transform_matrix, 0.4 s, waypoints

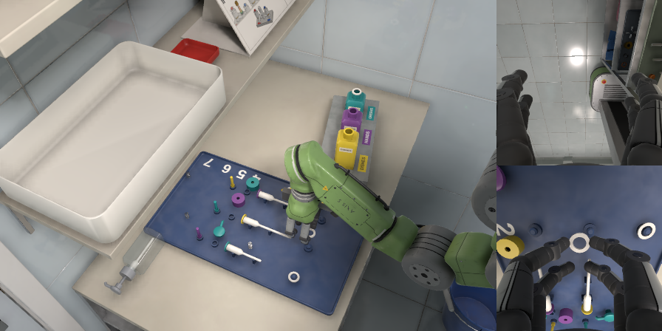R 434 -231 898, -1 0 -100, -8 100 0, 23, tips 18 -19 147, 18 20 147, -18 14 145, -18 -14 145. L 468 360 956, 0 0 -100, 0 -100 0, 126, tips 18 74 147, 18 -74 147, -18 -74 147, -18 74 147. Base. Camera 189 321 1873, 37 -52 -77, -86 -51 -7
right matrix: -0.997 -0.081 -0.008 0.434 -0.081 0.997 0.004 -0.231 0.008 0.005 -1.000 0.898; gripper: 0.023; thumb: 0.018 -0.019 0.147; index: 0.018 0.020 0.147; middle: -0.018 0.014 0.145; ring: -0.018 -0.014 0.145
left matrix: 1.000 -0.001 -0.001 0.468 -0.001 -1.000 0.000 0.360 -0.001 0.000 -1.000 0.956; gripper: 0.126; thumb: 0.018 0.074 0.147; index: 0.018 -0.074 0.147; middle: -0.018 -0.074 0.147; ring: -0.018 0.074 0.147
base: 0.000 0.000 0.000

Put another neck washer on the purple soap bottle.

right matrix: -0.990 -0.143 -0.015 0.470 -0.144 0.990 0.004 -0.357 0.015 0.006 -1.000 0.964; gripper: 0.008; thumb: 0.018 -0.016 0.146; index: 0.018 0.015 0.145
left matrix: 1.000 -0.001 0.000 0.468 -0.001 -1.000 0.001 0.360 0.000 -0.001 -1.000 0.956
